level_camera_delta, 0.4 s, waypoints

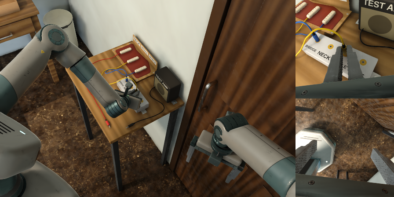R 235 862 343, 0 100 0, 87 0 -49, 128. L -14 1072 799, 28 61 74, 93 0 -36, 10. Base. Camera 1135, 3 81 58, 100 -4 0

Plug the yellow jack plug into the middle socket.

R500500500 L500517500500500500490 B500500500
